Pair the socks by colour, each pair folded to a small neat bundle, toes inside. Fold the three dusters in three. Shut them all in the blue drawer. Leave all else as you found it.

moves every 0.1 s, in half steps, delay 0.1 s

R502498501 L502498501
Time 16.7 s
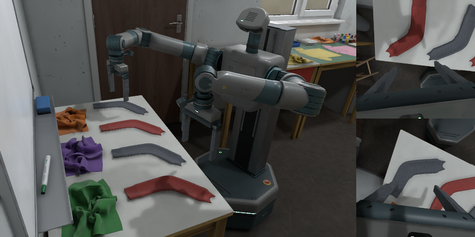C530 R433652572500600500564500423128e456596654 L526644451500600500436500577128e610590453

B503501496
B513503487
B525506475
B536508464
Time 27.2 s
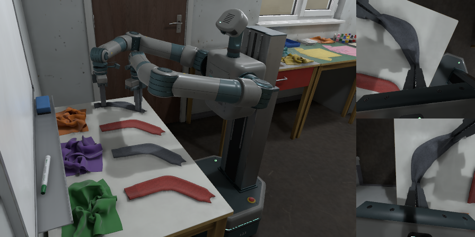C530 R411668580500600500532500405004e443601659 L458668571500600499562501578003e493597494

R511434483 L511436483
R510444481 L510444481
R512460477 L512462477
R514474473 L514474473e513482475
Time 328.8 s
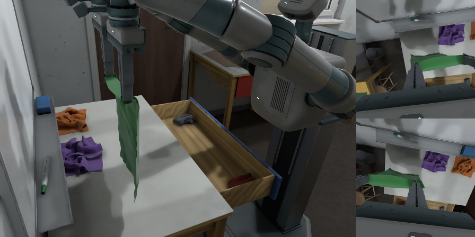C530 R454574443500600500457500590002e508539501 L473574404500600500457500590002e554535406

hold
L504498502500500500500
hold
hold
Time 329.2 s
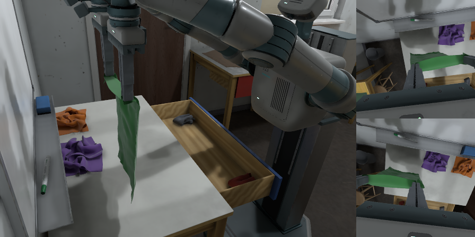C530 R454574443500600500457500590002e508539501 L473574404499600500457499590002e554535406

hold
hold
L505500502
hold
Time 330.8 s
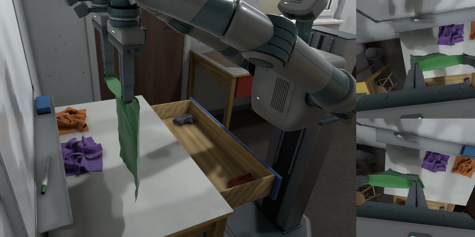C530 R454574443500600500457500590002e508539501 L473574404499600500457499590002e554535406

hold
hold
hold
hold
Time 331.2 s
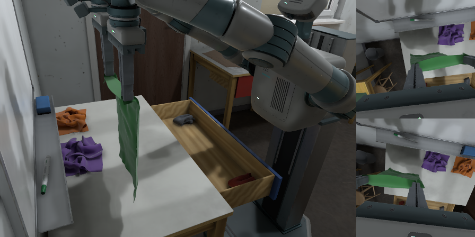C530 R454574443500600500457500590002e508539501 L473574404499600500457499590002e554535406

hold
hold
hold
hold
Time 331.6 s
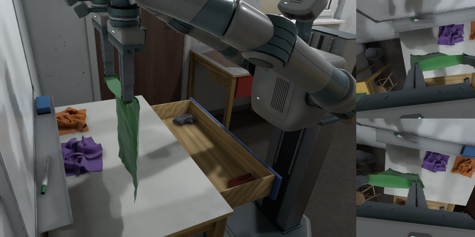C530 R454574443500600500457500590002e508539501 L473574404499600500457499590002e554535406

hold
R502514505 L503512499
R500530504 L501528498
R498548504 L497548497
R496560500 L495560496
R496564500 L496562494
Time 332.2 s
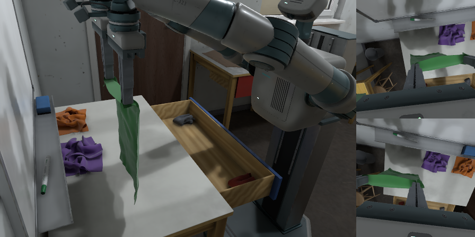C530 R453578443500600500457500590002e504541506 L472579404499600500457499590002e554537403

R497560501 L500560496e499524478
R506550505 L508550501
R517540512 L519540506
R531532518 L533532515
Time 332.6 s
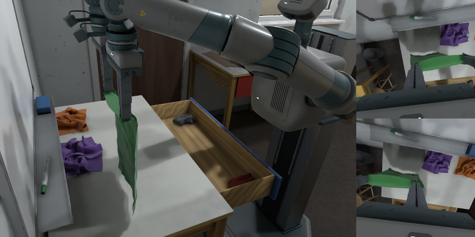C530 R453588443500600500457500590002e499543512 L472588404499600500457499590002e556539398

R546526525 L546526520
R557524530 L558524526
R566522534 L566522529
R568522535e483492569 L569522531
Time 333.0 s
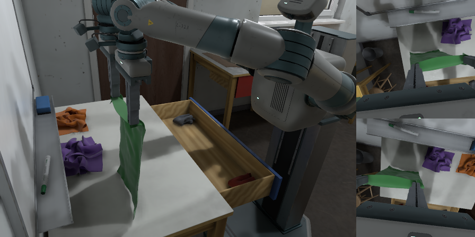C530 R459592446499600500457500590002e494543524 L478593407499600500457500590002e563538389

R567524536 L569524531
R563526535 L566526529e533496464
R560528533 L562528528
R556530531 L558530526
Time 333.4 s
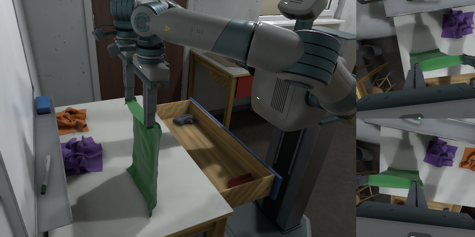C530 R469596451499600500457500590002e492541534 L488597412499600500457499590002e570537382

R554532531 L557532525
R554534531 L557534525
R554536531 L557536525
R556536531 L556536527e521506478
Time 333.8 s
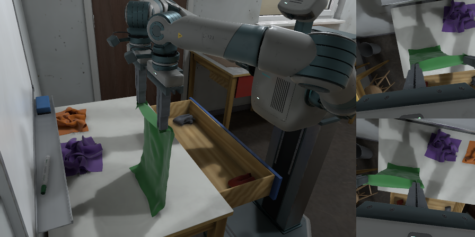C530 R477602455500600500457500590002e490542540 L496602416499600500457499590002e574538377

R554538531 L556538527e519504482
R554538531 L556538527
R554540531 L557540525
R552540530 L555540524
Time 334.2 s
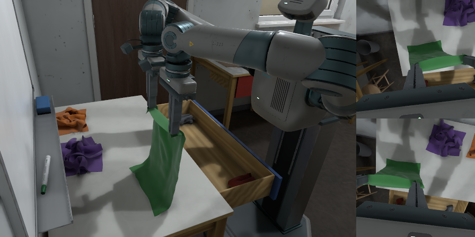C530 R486608459500600500457500590002e489543545 L505608420499600500457499590002e578538374

R553542528 L555542524
R553544528 L555546524
R552548530 L555548524
R554552531 L557552525
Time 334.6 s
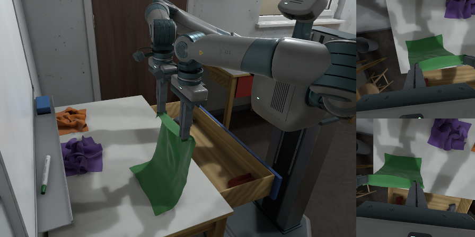C530 R494615463500600500457500590002e488545549 L513615424499600500457499590002e580540371

R556556531 L558556526e502514490
R558560532 L560560527e502514490
R558562532 L560562527e500516491
R556564531 L560564527e498520490
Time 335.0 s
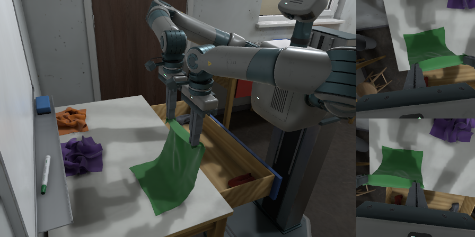C530 R502624468500600500457500590002e486548551 L521624428499600500457499590002e582542369

R557564530 L558564526
R553562528 L555562524
R551558527 L551560523
R545552527e494520495 L548552521
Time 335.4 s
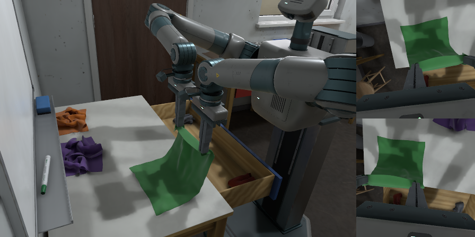C530 R510634472500600500457500590002e485552551 L529634432499600500457499590002e581545368

R540548522e494518495 L542546519
R533538519e496512494 L535538515
R526530516 L528530510
R517518512 L519518506
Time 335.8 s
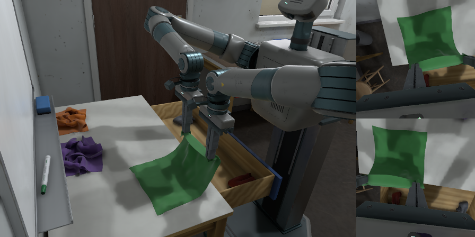C530 R516641475500600500457500590002e484554551 L535641435499600501457499590002e580547368

L512510503
hold
hold
hold
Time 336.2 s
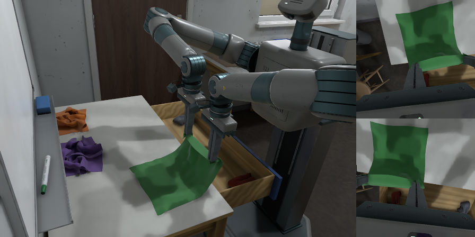C530 R518643475500600500457500590002e484554551 L537643436499600501457499590002e579548367

hold
R499510502 L501510498
R496520500 L498520495
R493532497 L494532493
R489538495 L489538491
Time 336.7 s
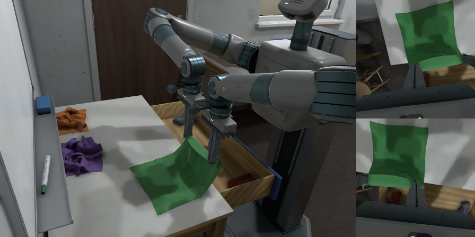C530 R517645475500600500457500590002e483556550 L536645436499600501457499590002e579550367

R484538493 L485538489
R478534490 L480534487
R472532490 L474532484e486520502
R468528488 L471528483
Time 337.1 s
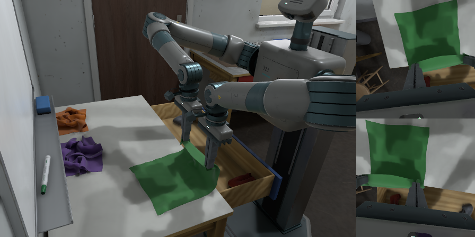C530 R514651473500600500457500590002e482560549 L533651434499600501457499590002e576554367

R464528486 L467528481
R465526485 L467528481
R467528485 L469528482
R469528486 L471528483
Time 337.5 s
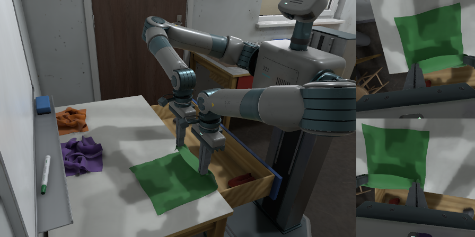C530 R509655471500600500457500590002e482564548 L528655432500600501457499590002e575557367

R472530490 L474530484
R472532490 L474532484
R474532490 L476532485
R476534489 L478534486
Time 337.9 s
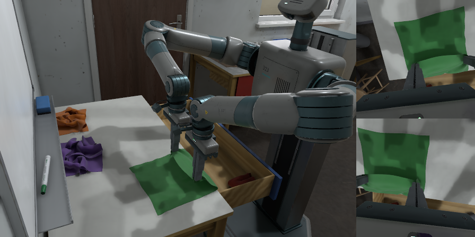C530 R504660468500600500457500590002e481568546 L523660429499600501457499590002e573561367

R478538490 L480538487
R477540492e498524486 L479540488
R481540494 L483540490
R485534495 L484536491
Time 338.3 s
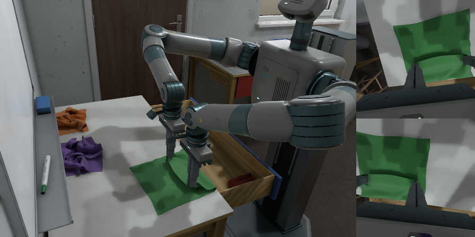C530 R500666466500600500457500590002e480572545 L519666427500600501457499590002e570565368

R490524498 L492524492
hold
L501504498
hold
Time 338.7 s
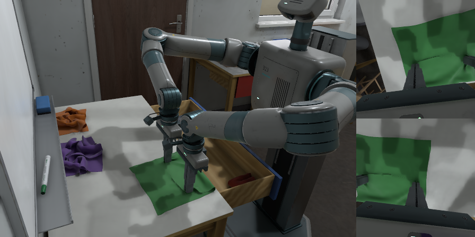C530 R499670466500600500457500590002e480574544 L518670426499600501457499590002e570567368

hold
R499504502 L501502498
R497506503500500500510 L499502497498500499510
R497506503500500500508 L500502496498500499507
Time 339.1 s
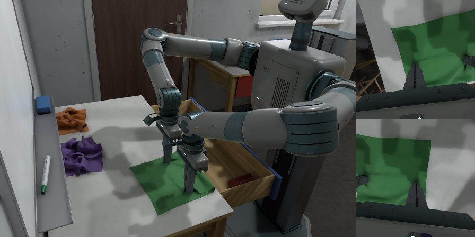C530 R498670465500600500457500590005e480574544 L517670426499600501457499590005e570568368

R495506506500502500513 L501500494498500499513
R497500507 L503500493e503496497
R497498512499500502517 L508498488500500500509
R496498514 L508498486
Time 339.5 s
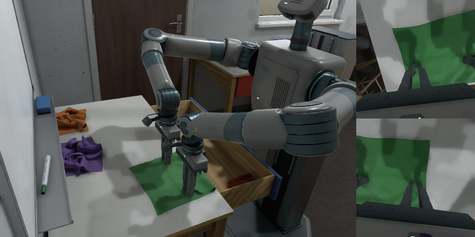C530 R497671467500600500457500590027e480574545 L518671425500600500457500590027e570567368

R495498515500500500509 L509498484500500500509
R494498513 L508498486
R495498511502500501505 L507498490500500500505
R497492507 L503492493
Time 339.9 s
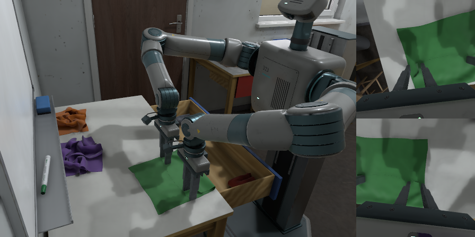C530 R496671468500600500457500590041e480574547 L519670422500600500457500590041e572567366

R498484505500500500505 L502484496500500500505
R500478504500500500500 L501478498
R501474503 L503476499
L502482501
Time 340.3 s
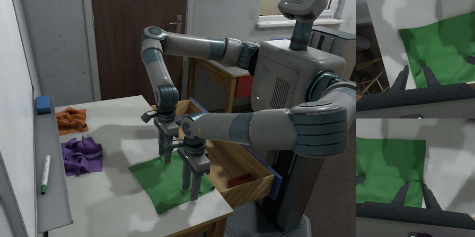C530 R496668469500600500457500590046e480573548 L519668422500600500457500590046e573566366

hold
R500494500
hold
hold
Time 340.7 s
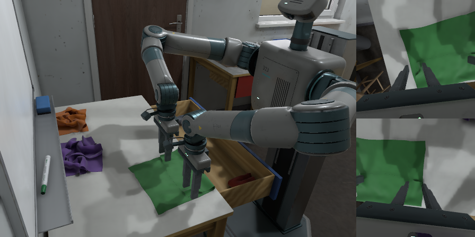C530 R496667469500600500457500590046e480572548 L519667422500600500457500590046e573565366

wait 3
R503498499 L500498500
hold
hold
L500498500
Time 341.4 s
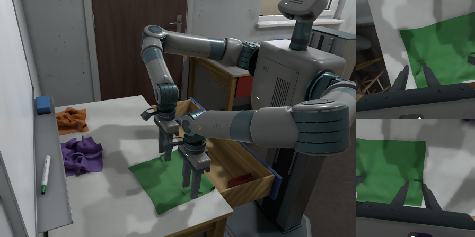C530 R496667469500600500457500590046e480572548 L518667421500600500457500590046e573565366

R502500501
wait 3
R502494501 L502494501
R502482501e501484498 L502482501e497484503
R502466501e501468498 L502466501e497468503
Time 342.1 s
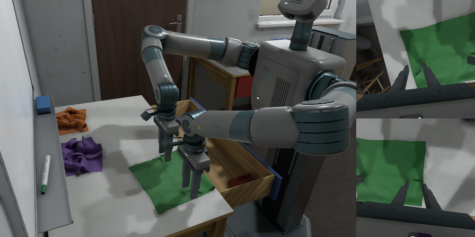C530 R496666469500600500457500590046e480571548 L518666421500600500457500590046e573565366

R502446501e500452500 L502446501e499452502
R502438501e500446500 L504438502e500448500
R502436501e500444500 L502436501e500446500
R501440503e500446500 L502440501e497448501
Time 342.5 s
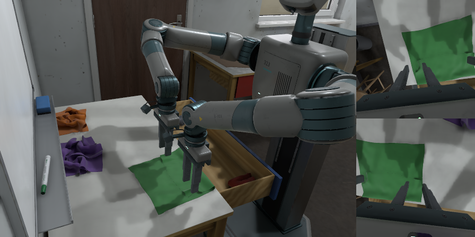C530 R496657469500600500457500590046e480563548 L518657421500600500457500590046e574556366

R501442503e500448500 L501442503e497448501
R501446503e500450500 L501444503e497450501
R502448501e499454497 L501448503e497452501
R502448501e499452497 L502448501e497452501
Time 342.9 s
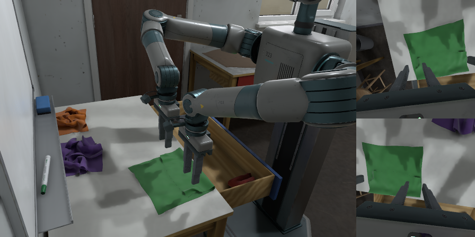C530 R496649469500600500457500590046e480554548 L518649421500600500457500590046e574548366

R502450501e499454497 L502450501e496452500
R502460501e498458495 L502460501e495458502
R502474501 L502474501
R502488501
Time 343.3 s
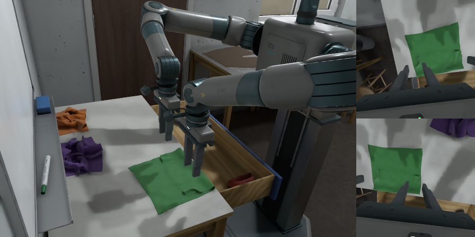C530 R496642469500600500457500590046e480547548 L518642422500600500457500590046e573540366

hold
hold
R491504491502500496500 L491504496502500496500
R479512484504498491500 L480514491504498491500
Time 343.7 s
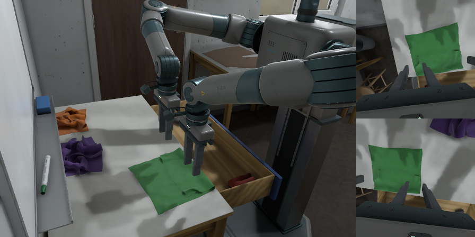C530 R496642469500600500457500590046e480547547 L518642421500600500457500590046e573540366

R461524470507496485500 L465526485507496485500
R448532459509496480500 L453534477509496480500
R440540453510494478500 L445540476512494477500
R435544449511494474500 L442542472513494475500
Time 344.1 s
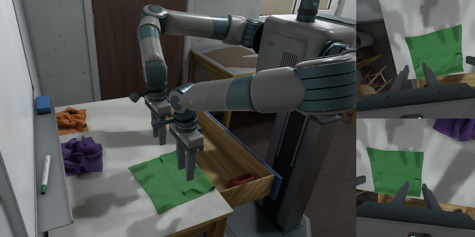C530 R488647463510599505455500589046e480553540 L511647418510599505455500589046e568547368

R434548451513494475500 L442546472513494475500
R438548453513494475500 L442548472513494475500
R444548458512494477500 L447548476512494477500
R454548466510496478500 L456548480512496479500
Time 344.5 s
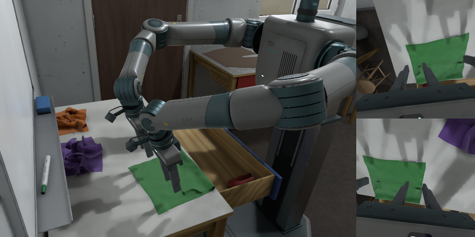C530 R478655455524596513452500588046e483565525 L502655413524596513452500588046e560558375

R464548477511496481500 L465548485509496480500e447570564
R473548486509498484500 L474548489508498482500e451568566
R482546492508498488500 L481546494507498485500e460562561
R486544496507498490500 L487544494507498490500e466560553
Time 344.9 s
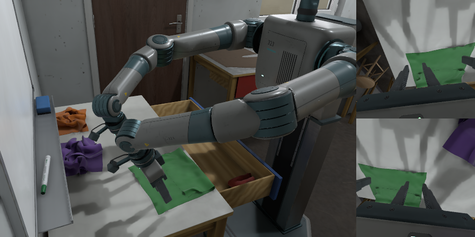C530 R472662451534592519451501587046e490576510 L497663411534592519451500587046e552569384

R494540499 L493540497
R500534500 L496534498
R501528503 L502528501
R503522503 L501520503
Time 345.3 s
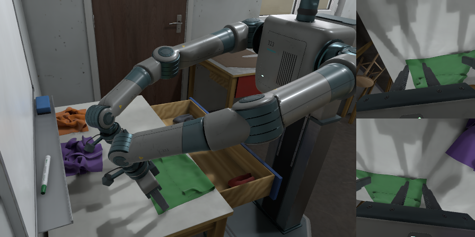C530 R471669451537590521450500587046e496582502 L495669410536591521450500587046e550575388

R503514503 L503514503
hold
L502504501500500500497
L502504501500500500496
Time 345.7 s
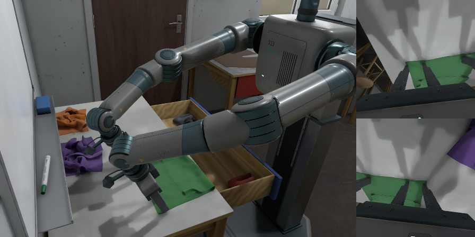C530 R471670451537591521450500587046e497583501 L496670410536591521450500587045e550576388

hold
L502504501500500500503
hold
hold
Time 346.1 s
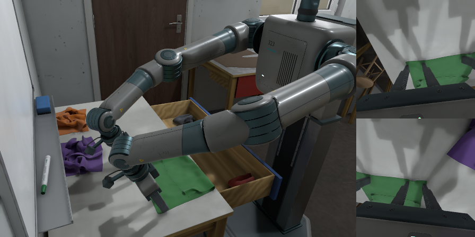C530 R471670451537591521450500587046e497584501 L495670410536591521450500587046e550576389

hold
R503502503500500500492 L504504502500500500492
hold
L501504503
hold
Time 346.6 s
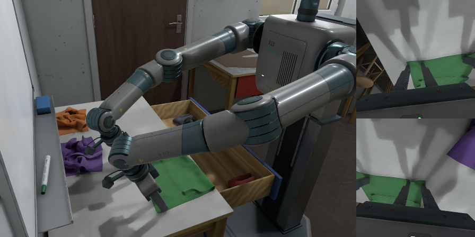C530 R471670451537591521450500587038e497584501 L495670410537591521450500587038e550576389

R503502503500500500493 L503504503500500500493
R504502502
hold
hold
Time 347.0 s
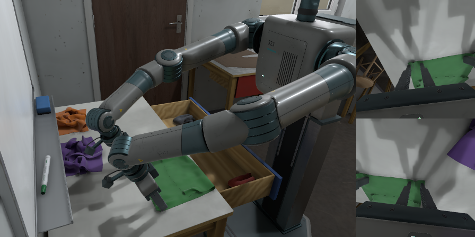C530 R471670450537591521450500587031e497584500 L495670410537590521450500587031e549576389

hold
R505502504499500502494 L504504502500500500494
hold
L502504501
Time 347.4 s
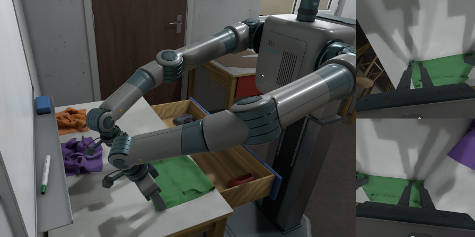C530 R471670450537591521450500587026e497584501 L495670410537590522450500587026e549576389

hold
hold
hold
R505502504500500500492 L504504502497500501492
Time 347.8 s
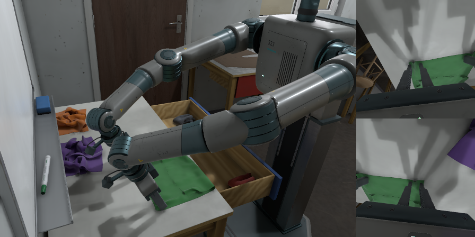C530 R471670450536591521450500587026e497583501 L495670410537590522450500587026e549577389

hold
R503502503 L504504502
hold
L502504501500500500500
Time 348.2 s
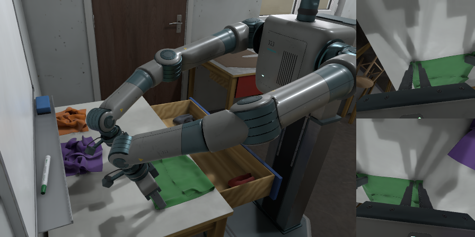C530 R471670450536591521450500587018e497583501 L495670411536591521450500587018e549576389

hold
hold
R505502504500500500503 L504504502500500500503
R505502504500500500494 L504504502500500500494
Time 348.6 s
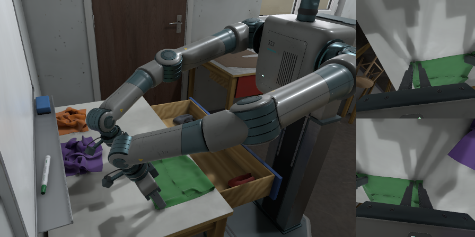C530 R471670450536591521450500587021e497584501 L495670411537591521450500587021e549576389

hold
hold
hold
R503502503500502500495 L504504502498500499495
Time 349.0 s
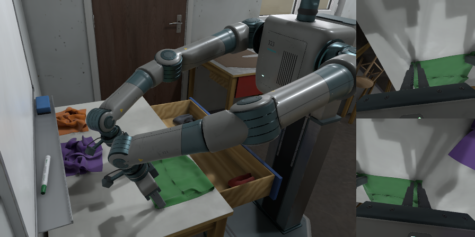C530 R471670450537591521450500586012e497584501 L495670411537591521450500587012e549576389

hold
L504504500498500499503
hold
hold
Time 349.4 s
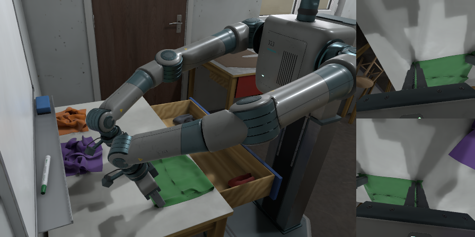C530 R471670450537591520450501587006e497584500 L495670411537591521450500587007e549576390

L503504499500500500495
hold
hold
hold
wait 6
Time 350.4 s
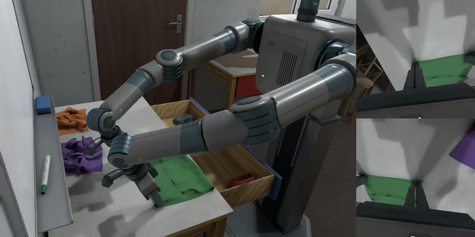C530 R471670450537591520450501587006e497584500 L495670411537591522450499587002e549577390

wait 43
L504504500e506524501
Le509538500
Le512550499
Le510552502
Le511554505
